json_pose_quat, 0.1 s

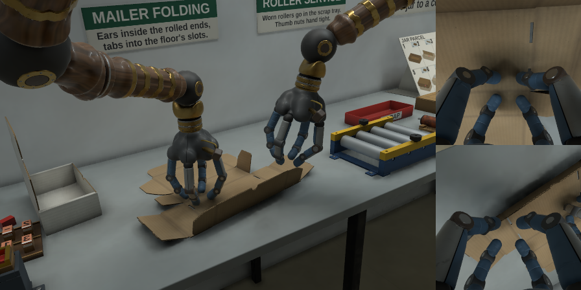R 577 -166 899, 10 25 -96, 90 38 19, 43, tips 0 -31 179, 32 0 179, 0 31 179, -31 0 179. L 665 57 821, -1 0 -100, -79 61 1, 42, tips 0 31 179, 32 1 179, 1 -31 178, -34 -1 178. Base. Camera -94 362 1283, 83 -41 -38, -47 -88 -8
{"right": {"position": [0.577, -0.166, 0.899], "rotation": [0.026, -0.539, -0.831, -0.134], "gripper": 0.043, "thumb": [0.000, -0.031, 0.179], "index": [0.032, 0.000, 0.179], "middle": [0.000, 0.031, 0.179], "ring": [-0.031, 0.000, 0.179]}, "left": {"position": [0.665, 0.057, 0.821], "rotation": [0.007, 0.440, -0.898, -0.001], "gripper": 0.042, "thumb": [0.000, 0.031, 0.179], "index": [0.032, 0.001, 0.179], "middle": [0.001, -0.031, 0.178], "ring": [-0.034, -0.001, 0.178]}, "base": [0.000, 0.000, 0.000]}

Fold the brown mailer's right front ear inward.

{"right": {"position": [0.581, -0.182, 0.897], "rotation": [0.048, -0.592, -0.794, -0.128], "thumb": [0.000, -0.030, 0.179], "middle": [0.000, 0.032, 0.179]}, "left": {"position": [0.655, 0.052, 0.800], "rotation": [0.035, 0.437, -0.899, 0.003], "gripper": 0.044, "thumb": [0.000, 0.032, 0.179], "index": [0.032, 0.000, 0.179], "middle": [0.000, -0.032, 0.180], "ring": [-0.031, 0.001, 0.182]}}
